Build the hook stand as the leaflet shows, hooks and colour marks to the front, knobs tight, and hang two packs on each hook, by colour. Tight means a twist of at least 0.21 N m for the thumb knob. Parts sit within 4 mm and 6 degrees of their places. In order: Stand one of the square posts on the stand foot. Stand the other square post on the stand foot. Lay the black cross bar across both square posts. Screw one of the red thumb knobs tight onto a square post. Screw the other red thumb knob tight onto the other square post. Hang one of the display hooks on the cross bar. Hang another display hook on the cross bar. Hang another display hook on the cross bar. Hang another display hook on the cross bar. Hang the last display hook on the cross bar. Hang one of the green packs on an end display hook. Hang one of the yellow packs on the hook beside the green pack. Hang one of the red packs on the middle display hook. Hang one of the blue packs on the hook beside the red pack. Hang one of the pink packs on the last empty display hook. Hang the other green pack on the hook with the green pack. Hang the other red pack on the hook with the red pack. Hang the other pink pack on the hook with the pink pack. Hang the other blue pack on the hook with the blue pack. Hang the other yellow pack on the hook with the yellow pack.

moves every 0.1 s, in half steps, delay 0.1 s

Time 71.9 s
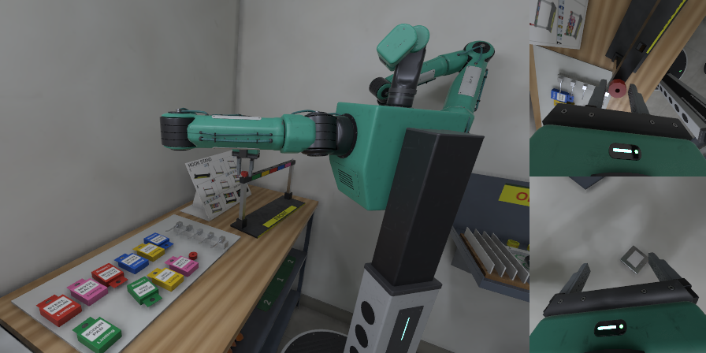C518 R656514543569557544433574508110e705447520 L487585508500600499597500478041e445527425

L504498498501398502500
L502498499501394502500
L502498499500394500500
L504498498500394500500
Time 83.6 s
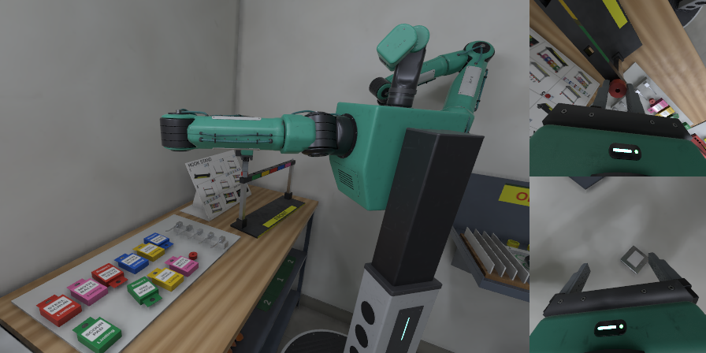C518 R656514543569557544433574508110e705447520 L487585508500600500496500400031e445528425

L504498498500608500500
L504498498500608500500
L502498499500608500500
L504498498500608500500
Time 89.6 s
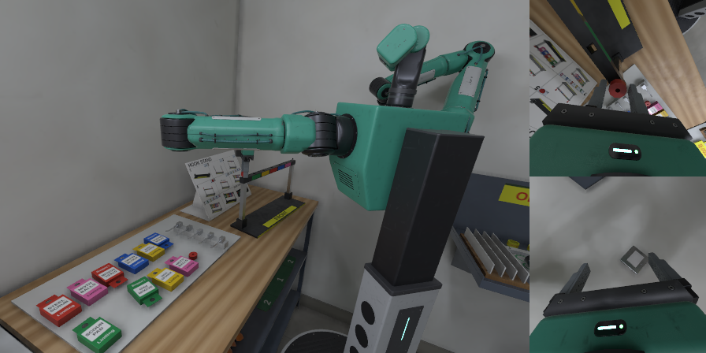C518 R656514543569557544433574508110e705447520 L487585508500600499534499406041e445528425

L504498498500466500500
L504498498500486500500
hold
hold
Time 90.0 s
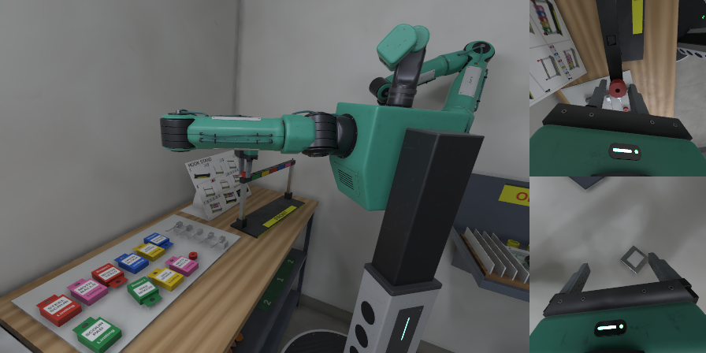C518 R656514543569557544433574508110e705447520 L487585508500600499564499423041e445528425

L502498499500500500485
hold
hold
hold
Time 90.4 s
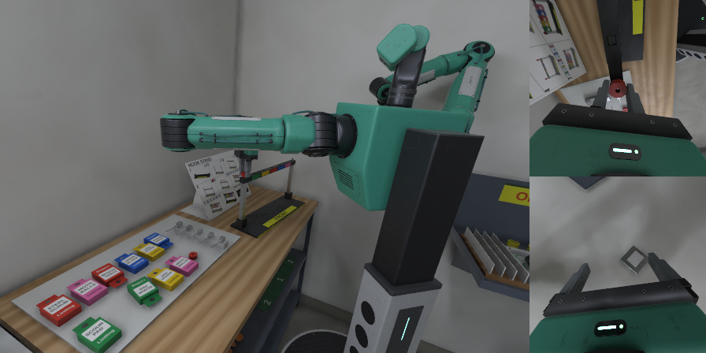C518 R656514543569557544433574508110e705447520 L487585508500600499564499423031e445528425

L504498498500508500500
L504498498500546500500
L504498498500586500500
L502498499500604500500
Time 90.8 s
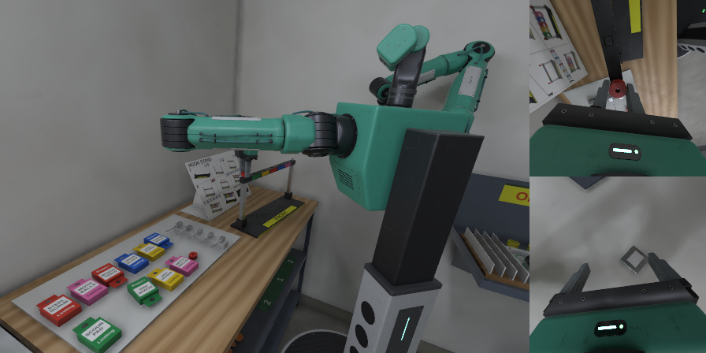C518 R656514543569557544433574508110e705447520 L487585508500600499544499410031e445529425

L502498499500606500500
L504498498500606500500
L504498498500606500500e498496501
L504498498500608500500
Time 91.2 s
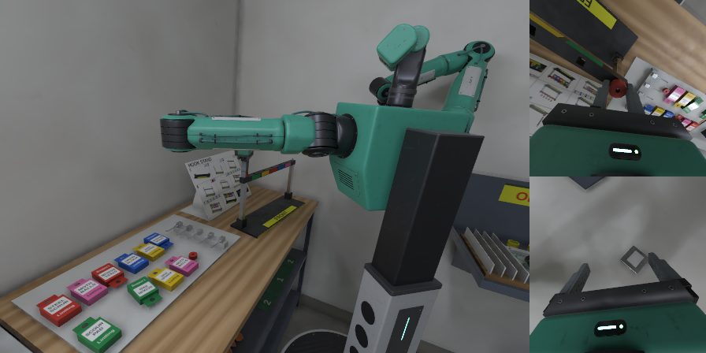C518 R656514543569557544433574508110e705447520 L487585508500600499476499403031e445529426

L502498499500608500500
L502498499500606500500
L504498498500606500500
L504498498500608500500
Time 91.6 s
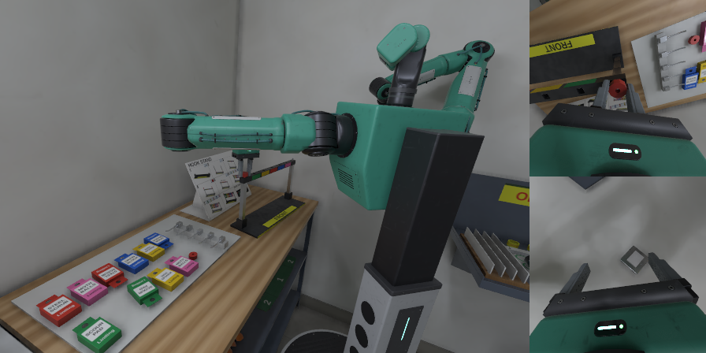C518 R656514543569557544433574508110e705447520 L487585508500600499409499458031e445528425

L504498498500608500500
L502498499499608498500
L502498499499608498500
L504498498500606500500
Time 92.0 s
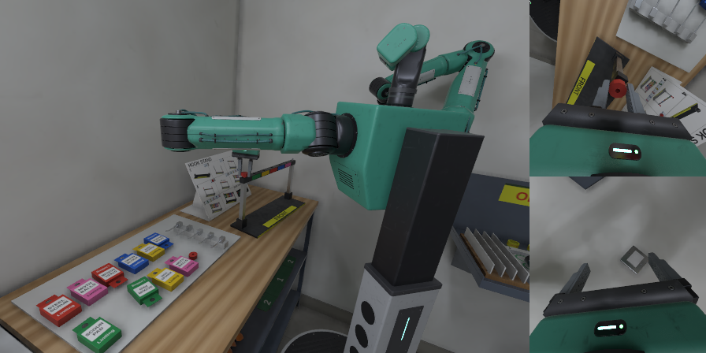C518 R656514543569557544433574508110e705447520 L487585508500600499404500528031e445529425

L504498498500608500500e497496504
L503498496500608500500
L503498496500606500500
L504498498500608500500
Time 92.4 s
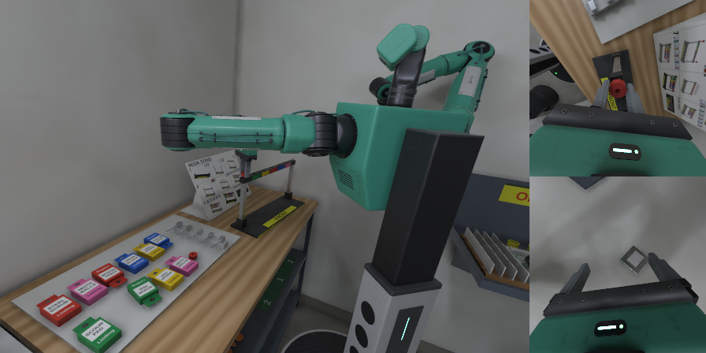C518 R656514543569557544433574508110e705447520 L487585508500600500463500593031e445528425

L504498498498608501500
L504498498498608501500
L503498496500606500500
L503498496500606500500
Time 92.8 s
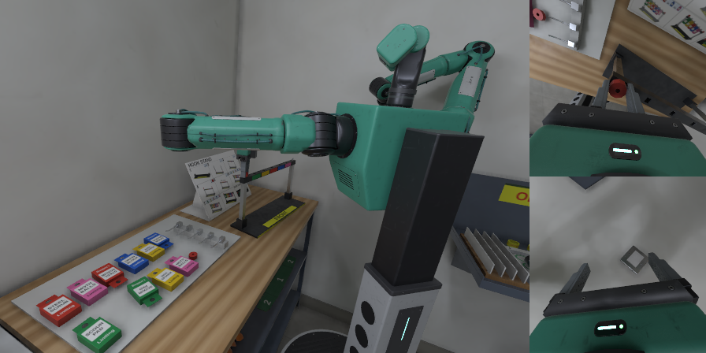C518 R656514543569557544433574508110e705447520 L487585508500600500542500591031e445528425

L504498498500608500500
L502498499498608501500
L502498499498606501500
L502498499500606500500e497494504
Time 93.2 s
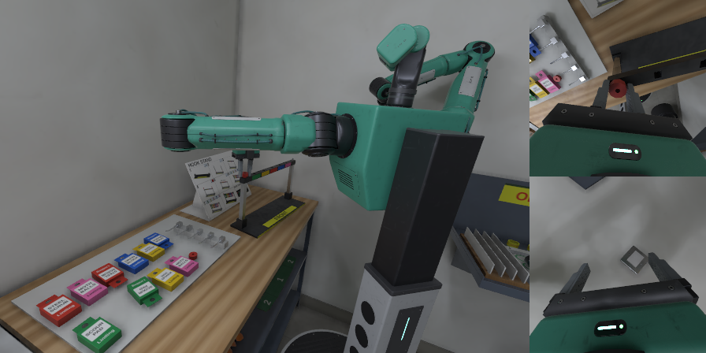C518 R656514543569557544433574508110e705447520 L487585508500600499595500533031e445529425

L503498496500600500500
L503498496500562500500
L504498498500524500500
hold
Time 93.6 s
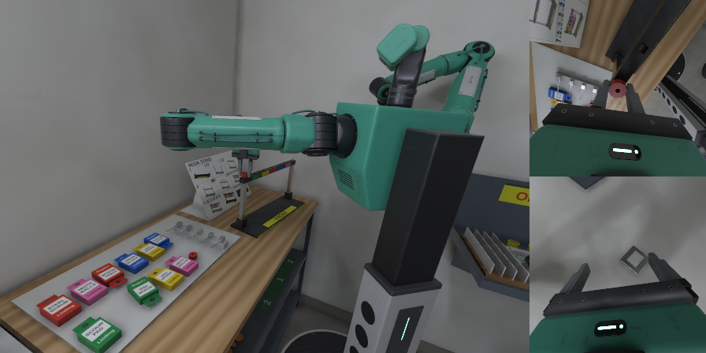C518 R656514543569557544433574508110e705447520 L487586508500600499597500476031e445528425

hold
L502498499500498500510
hold
hold
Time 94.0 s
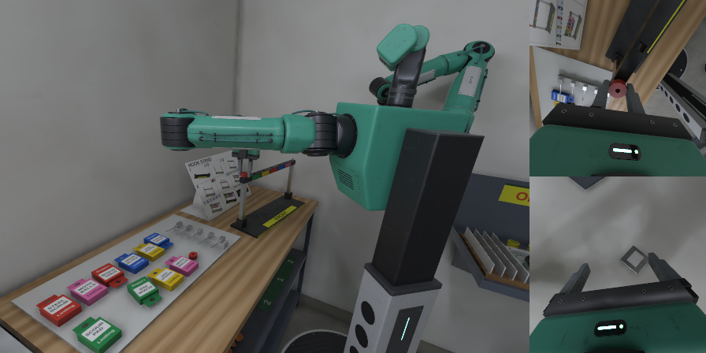C518 R656514543569557544433574508110e705447520 L487586508500600499597500476041e445528425

hold
L503496496500494500500
L503496496501456502500
L504498498501414502500
